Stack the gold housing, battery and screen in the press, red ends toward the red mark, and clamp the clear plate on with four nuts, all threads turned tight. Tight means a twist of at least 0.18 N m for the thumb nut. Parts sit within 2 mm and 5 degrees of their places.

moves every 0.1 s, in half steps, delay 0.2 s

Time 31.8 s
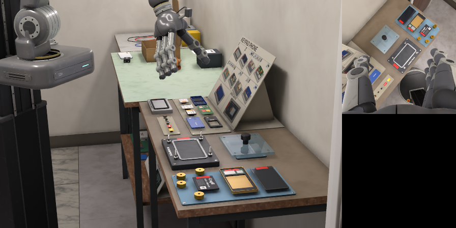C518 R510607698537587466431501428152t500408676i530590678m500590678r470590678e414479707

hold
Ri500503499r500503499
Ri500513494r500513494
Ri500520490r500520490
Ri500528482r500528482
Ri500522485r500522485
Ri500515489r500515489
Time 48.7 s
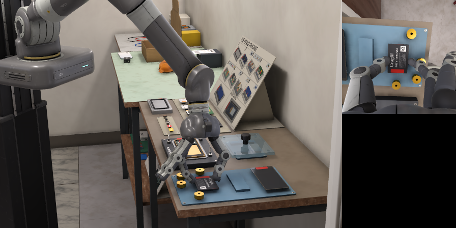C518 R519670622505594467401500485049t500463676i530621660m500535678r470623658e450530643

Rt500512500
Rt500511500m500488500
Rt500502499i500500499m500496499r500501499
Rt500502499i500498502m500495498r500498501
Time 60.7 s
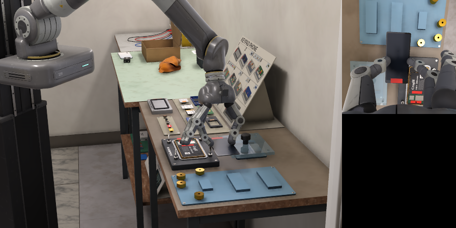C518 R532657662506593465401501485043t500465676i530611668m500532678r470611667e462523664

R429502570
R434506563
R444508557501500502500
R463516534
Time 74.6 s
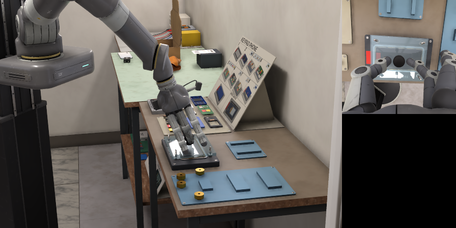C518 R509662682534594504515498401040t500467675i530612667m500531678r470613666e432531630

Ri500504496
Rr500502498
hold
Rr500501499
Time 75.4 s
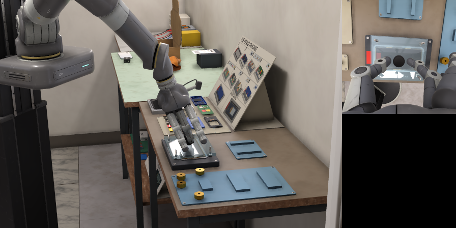C518 R509661682534594504515498401041t500467675i530624657m500531678r470624657e431530630

R500460500e482468512
R500472500e487478509
R502486499
hold
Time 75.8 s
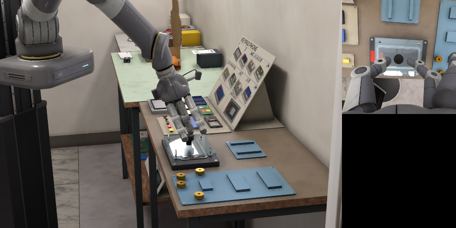C518 R509653682534594504515498401041t500467675i530624657m500531678r470624657e428523633

R500500500
hold
Rt500499500
Rt500491504i500496504m500509503r500496504
Rt500473507i500485512m500522505r500485512
Rt500454504i500474518m500544504r500474518
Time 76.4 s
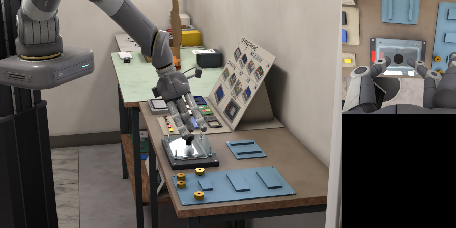C518 R509652682534594504515498401041t500466675i530624657m500531678r470624657e427522634

Rt500449497i500471517m500545499r500472517
Rt500465495i500479511m500533496r500479511
Rt500481495m500520495
Rt500490496r500495502
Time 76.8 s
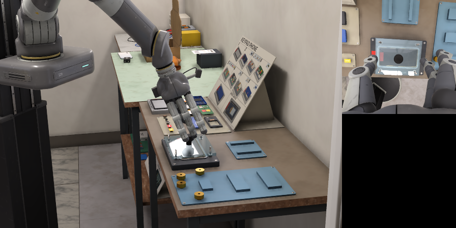C518 R509652682534594504515498401118t500428682i530602673m500570683r470602673e427522634

hold
R501500497498498501500t500501498i500495500m500497499r500495500
R502500489497490502500t500511499i500487500m500489500r500487500
R504500481492478503500t500512500m500489500r500488500e494508492
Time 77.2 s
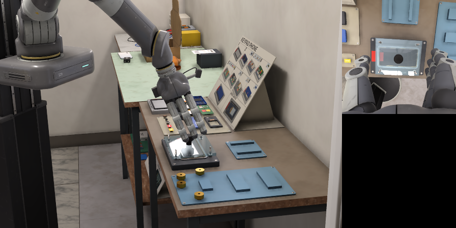C518 R509652682534594504515498401152t500409676i530591678m500589678r470591678e427522634

R507502467487464506500t500511500i500489500m500489500r500489500e485538467
R509504453485454510500t500508500i500489500m500489500r500489500e475574445
R511506445483446511500t500507500i500489500m500489500r500489500e467598436
R512506439482438512500t500506500i500489500m500489500r500489500e472606444
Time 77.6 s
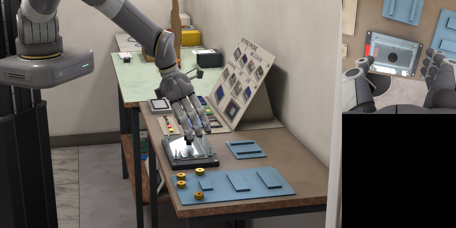C518 R511652676529596503536492407130t500422676i530576678m500575679r470576678e426525630

R513506436483432514500t500506500i500489500m500489500r500489500e487580466
R514506435484430516500t500507500i500489500m500489500r500488500e501550483
R514506435486430514500t500508500i500489500m500489500r500488500e509538492
R513506433487430513500t500509500i500489500m500489500r500488500e510538493
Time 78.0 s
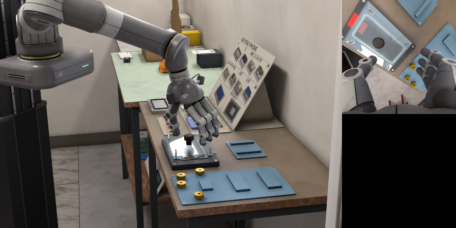C518 R513653663518598503576488436110t500429676i530562678m500562678r470562678e420546619

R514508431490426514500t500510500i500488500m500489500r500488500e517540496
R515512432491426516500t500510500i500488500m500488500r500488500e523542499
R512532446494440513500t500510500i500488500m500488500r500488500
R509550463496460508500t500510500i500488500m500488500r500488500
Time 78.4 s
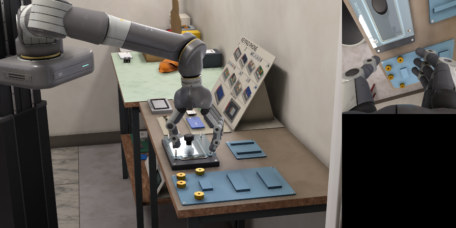C518 R516655647506600502599494487087t500438676i530549678m500549678r470548678e422555617

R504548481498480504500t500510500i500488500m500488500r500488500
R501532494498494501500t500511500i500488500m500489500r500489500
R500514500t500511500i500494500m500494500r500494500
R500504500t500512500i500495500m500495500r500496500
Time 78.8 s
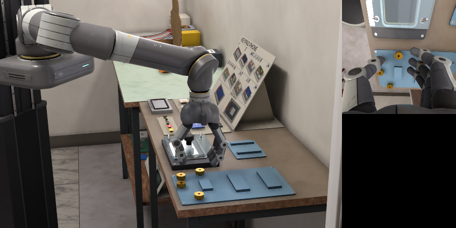C518 R517664640500600501599500514062t500449677i530535678m500535679r470534678e426565617

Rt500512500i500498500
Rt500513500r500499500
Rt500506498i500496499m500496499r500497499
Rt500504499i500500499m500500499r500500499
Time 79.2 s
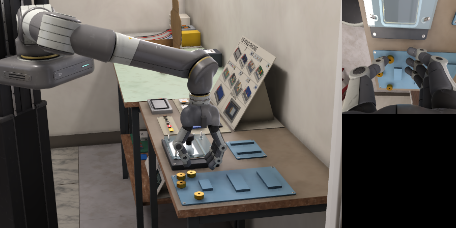C518 R517666640500600500599500514043t500462677i530529678m500529678r470529678e426566617

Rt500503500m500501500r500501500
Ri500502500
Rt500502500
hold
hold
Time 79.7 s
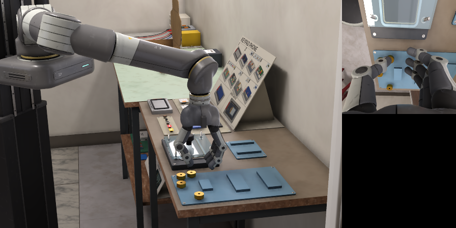C518 R517666640500600500599500513037t500468676i530528677m500528678r470528678e426566617

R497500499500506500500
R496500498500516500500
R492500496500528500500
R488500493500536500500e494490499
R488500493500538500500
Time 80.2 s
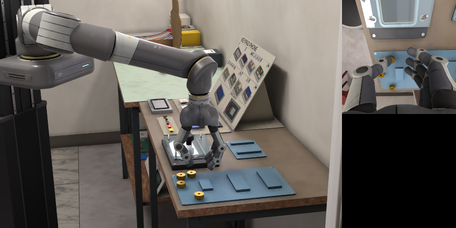C518 R517666640500600500600500508036t500469676i530529678m500529678r470529678e426565617

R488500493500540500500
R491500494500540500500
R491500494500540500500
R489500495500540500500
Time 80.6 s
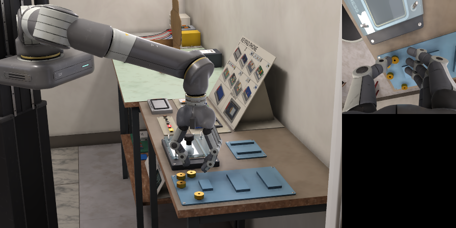C518 R514666639500600500598500479036t500469676i530529678m500529678r470529678e425561617

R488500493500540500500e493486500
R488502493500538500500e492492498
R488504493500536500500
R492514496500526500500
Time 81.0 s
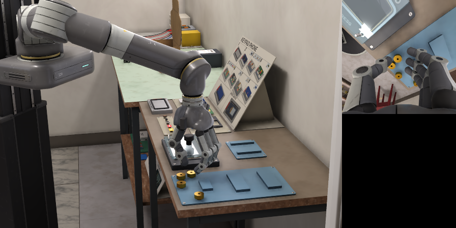C518 R512666637500600500584500446036t500469676i530529678m500529678r470529678e424557617

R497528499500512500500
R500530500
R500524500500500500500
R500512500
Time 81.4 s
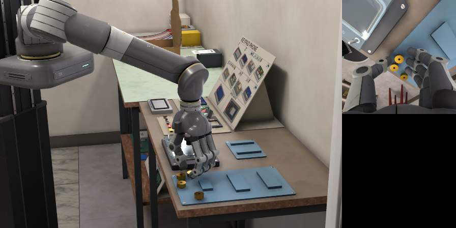C518 R510669637500600500575500434036t500469676i530529678m500529678r470529678e424557617

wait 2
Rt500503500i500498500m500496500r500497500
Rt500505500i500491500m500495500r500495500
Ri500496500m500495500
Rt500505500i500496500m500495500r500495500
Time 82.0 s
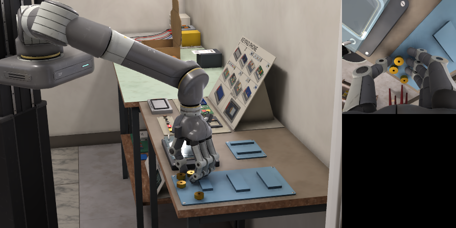C518 R510672636500600500575500434036t500469676i530529678m500528678r470529678e424559617

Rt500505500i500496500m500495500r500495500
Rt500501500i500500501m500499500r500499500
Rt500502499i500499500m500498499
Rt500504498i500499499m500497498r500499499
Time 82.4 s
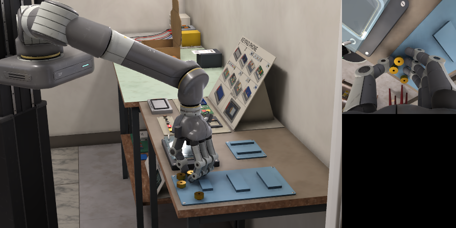C518 R510672636500600500575500434025t500475676i530523678m500523678r470523678e424559617

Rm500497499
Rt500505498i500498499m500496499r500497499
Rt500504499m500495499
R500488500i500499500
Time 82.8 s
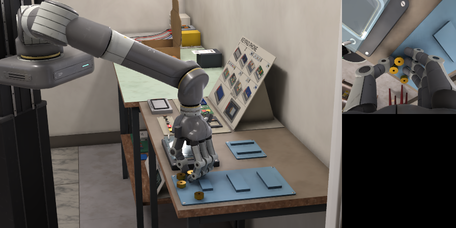C518 R510672636500600500575500434023t500476675i530521677m500523678r470521677e424559617

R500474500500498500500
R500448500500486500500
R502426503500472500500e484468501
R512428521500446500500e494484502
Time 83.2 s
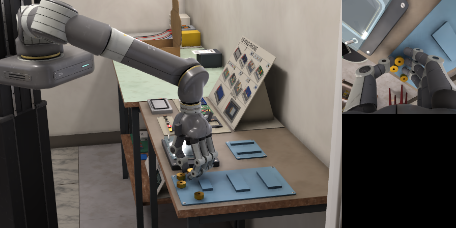C518 R510671636500600500575500434022t500477675i530520677m500523678r470520677e424557617

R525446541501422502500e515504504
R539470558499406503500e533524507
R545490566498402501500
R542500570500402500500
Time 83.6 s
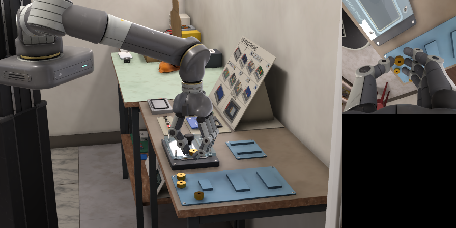C518 R513655641500600500595500468022t500477675i530519677m500523678r470520677e423554618

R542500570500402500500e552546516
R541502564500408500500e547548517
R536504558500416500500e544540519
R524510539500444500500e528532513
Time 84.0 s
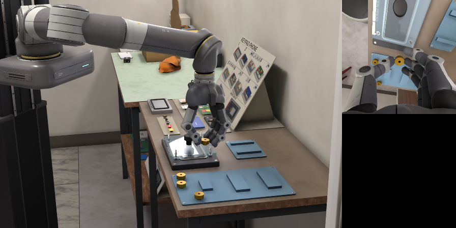C518 R523654656500600500591500542022t500477675i530519677m500523678r470519677e433562621

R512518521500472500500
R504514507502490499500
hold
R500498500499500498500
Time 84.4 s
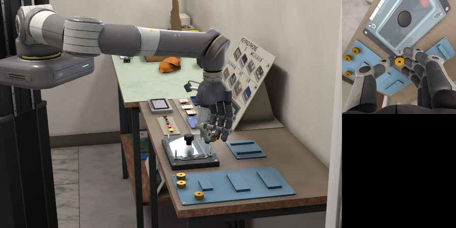C518 R528656665499600500563501577022t500477675i530519677m500523678r470519677e441570624

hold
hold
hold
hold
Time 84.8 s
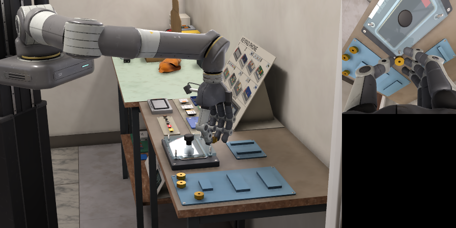C518 R528657665500600500562500578022t500477675i530519677m500523678r470519677e441570624

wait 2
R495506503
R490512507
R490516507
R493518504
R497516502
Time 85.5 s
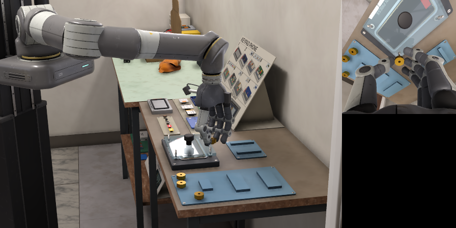C518 R528658666500600500562500578022t500477675i530519677m500523678r470519677e440571623

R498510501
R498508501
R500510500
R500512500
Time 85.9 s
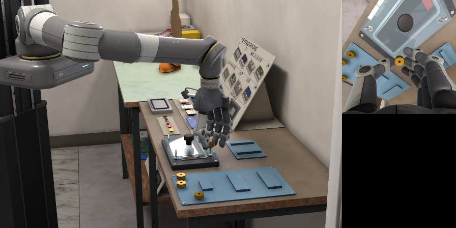C518 R526662667500600500562500578022t500477675i530519677m500523678r470519677e440573623

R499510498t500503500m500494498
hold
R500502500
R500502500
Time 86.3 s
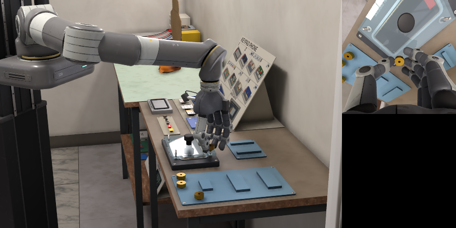C518 R526664667500600500562500578022t500477675i530519677m500523678r470519677e440574623

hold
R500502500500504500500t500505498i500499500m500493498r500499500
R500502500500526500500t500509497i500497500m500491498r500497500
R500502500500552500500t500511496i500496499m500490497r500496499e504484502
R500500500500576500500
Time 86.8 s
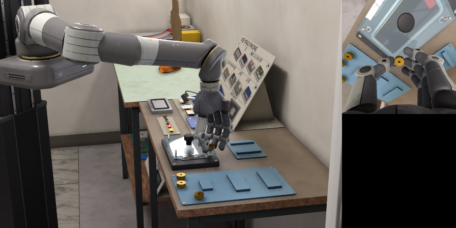C518 R526664667500600500563500577022t500477676i530519677m500522678r470519677e440574623

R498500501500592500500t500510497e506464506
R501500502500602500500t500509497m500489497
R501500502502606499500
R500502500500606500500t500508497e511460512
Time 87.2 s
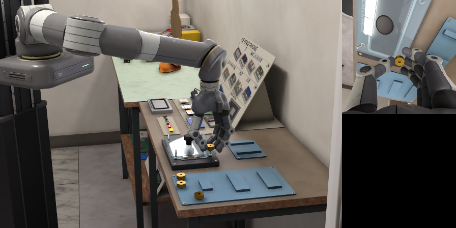C518 R526664667500600499594500534021t500478675i530516676m500523678r470516676e441568624

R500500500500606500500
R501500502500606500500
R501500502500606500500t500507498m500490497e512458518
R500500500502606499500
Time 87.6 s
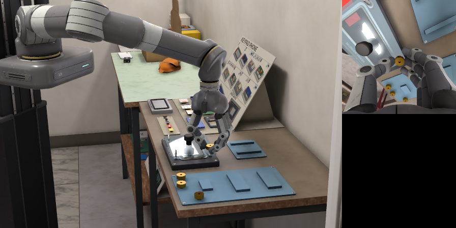C518 R526664667500600499593500464021t500478675i530516676m500523678r470516676e444558627

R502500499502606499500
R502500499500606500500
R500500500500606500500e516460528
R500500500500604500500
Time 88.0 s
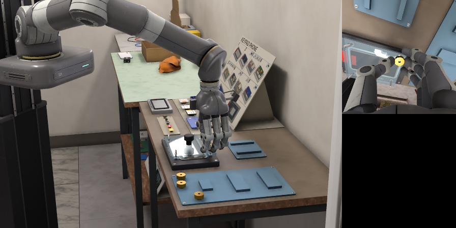C518 R526664667500600500529500404021t500478675i530516676m500523678r470516676e447548632

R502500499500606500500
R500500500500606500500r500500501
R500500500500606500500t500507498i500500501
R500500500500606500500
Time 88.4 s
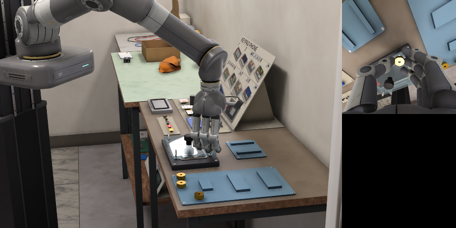C518 R527664667500600500450500413021t500478675i530516676m500523678r470516676e451538639

R500500500500606500500t500506498i500501500r500501500
R499500498500604500500t500505498i500501500m500492498
R499500498500604500500t500505499
R500500500500606500500r500501500
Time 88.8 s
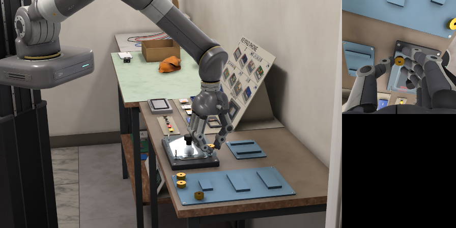C518 R527664667500600500403500477021t500478676i530516677m500523678r470516677e455530648

R500500500500606500500m500491498
R500500500500604500500
R499500498500604500500
R500500500500606500500t500504498i500501500m500493498
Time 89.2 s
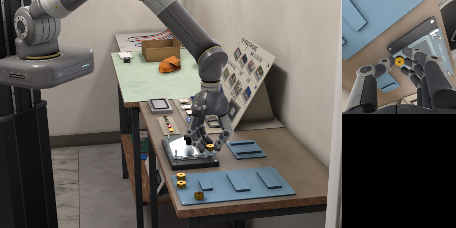C518 R527664667500600500411500546022t500477676i530516677m500523678r470517677e458524658

R500500500500606500500r500501500
R500500500500602500500e508494523
R500500500500596500500
R499500498500596500500t500507498i500499500m500492498r500499500
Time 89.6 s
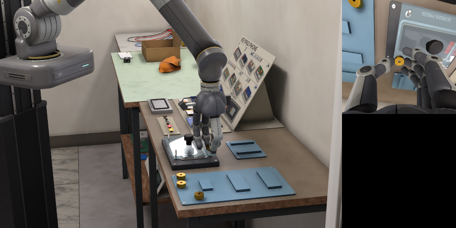C518 R527664667500600500482500598022t500477676i530517677m500523679r470517677e462520667

R498500501500596500500t500509497m500491497r500498499
R498500501500596500500i500498499m500490497
R500500500500596500500i500499500
R500500500500580500500t500508498
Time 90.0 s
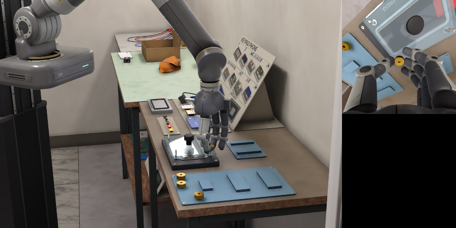C518 R526664667500600500554500584022t500477676i530517677m500522678r470517677e462520669

R500500500500544500500
Rt500507498m500491497
Rm500492498r500500501
Rt500506498i500501500r500501501
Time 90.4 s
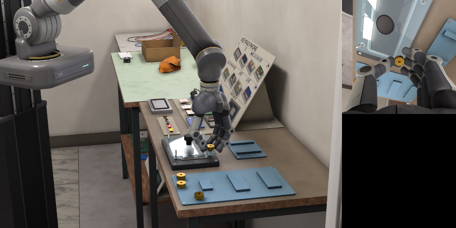C518 R526664667500600500590500543021t500478676i530516677m500522678r470516676e462520669

Rt500503499m500495499
R500500500500498500500t500501500i500501500m500499500r500500499e499504491
R500500500500488500500t500499500m500501500r500501499
R500502500500468500500t500498500i500502500m500503500r500502500
R500502500500442500500t500496500i500504500m500504500r500504500
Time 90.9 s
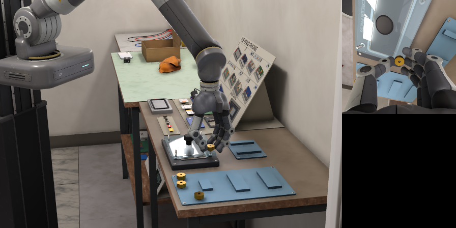C518 R526664667500600500590500543022t500477676i530517677m500523679r470517677e462520668

R500500500501418502500
R500500500501400502500m500501500e480526441
R502500499500394500500i500503501r500503501e475532435
R501500497499396498500i500504501m500499499r500503501
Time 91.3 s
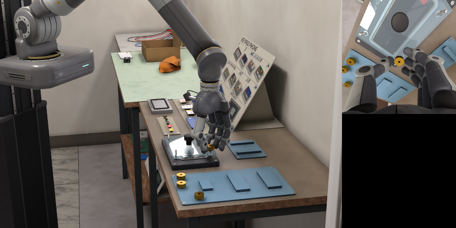C518 R526664667500600500571500570028t500474676i530519677m500526679r470519676e460522663

R500500500500396500500r500504501
R501500502500394500500m500499499r500503501
R502502499500394500500e482536455
R500500500500396500500i500501501
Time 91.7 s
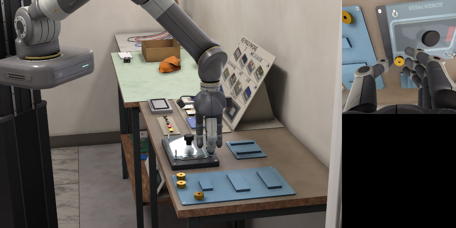C518 R526664667500600500489500599030t500473676i530523678m500526678r470523677e456528650

R501500502502396499500i500501500
R501500502500394500500i500501500
R500502500500394500500e484546462
R498500501500394500500
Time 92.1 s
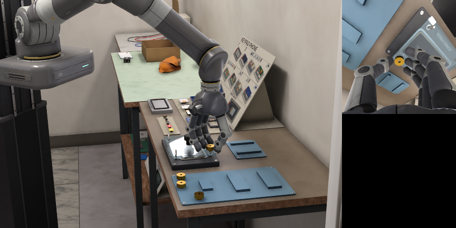C518 R527664667500600500427500568029t500473676i530525678m500525678r470525678e452536641

R498500501500396500500
R499500503500396500500e487544473
R501502502500394500500
R499502498500394500500e485548474
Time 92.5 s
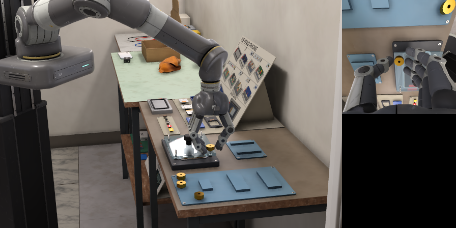C518 R527664667500600500401500484029t500473676i530525678m500525678r470525678e448545634

R500500500500394500500
R498500501500394500500e487548480
R498500501500394500500
R498500501500396500500e487546484
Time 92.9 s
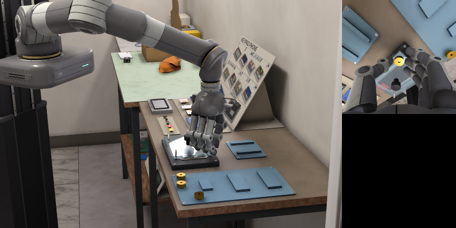C518 R527664667500600500444500417029t500473676i530525678m500525678r470525678e445555629

R500500500500396500500
R500500500500396500500e491544489
R500500500500396500500
R497502499501398502500e490544492
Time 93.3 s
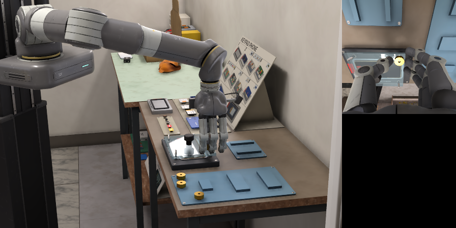C518 R526664667500600500512500401029t500473676i530525678m500525678r470525678e442565625

R500500500500400500500
R500500500500400500500e489542495
R500500500500398500500
R499502498500398500500e492544498
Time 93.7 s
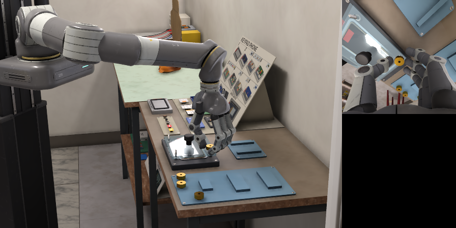C518 R526664667500600500584500446029t500473676i530525678m500525678r470525678e440575623

R499502498500400500500
R500498500500400500500e497540502
R500498500498400501500
R500502500498402501500e496540505
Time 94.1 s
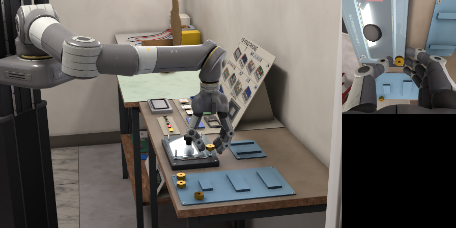C518 R526664667500600501599500512029t500473676i530525678m500525678r470525678e438584623

R503500501500434500500
R500502500500476500500
R500500500499496498500
hold
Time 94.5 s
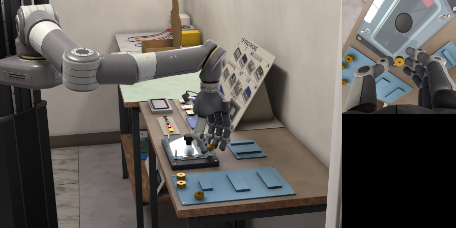C518 R526664667500600500564500577029t500473676i530525678m500525678r470525678e438592624

hold
R500500500500502500500t500503500i500498500m500498500r500498500
R500500500500504500500t500505500i500495500m500496500r500496500
R500500500500506500500t500505500m500496500r500496500
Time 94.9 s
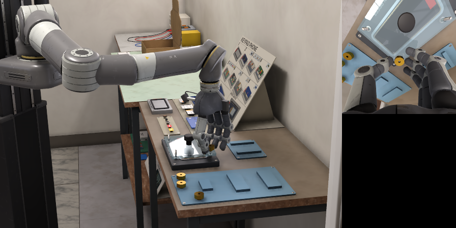C518 R526664667500600500562500578029t500473676i530525678m500525678r470525678e437592624

R500500500500510500500t500501500i500499500m500501500r500500501
R498500501500524500500t500504498i500500499m500498499r500500499
R498500501500544500500t500509497i500498499m500496499r500497499e504486499
R500498500500570500500t500512495i500496498m500493498r500495498
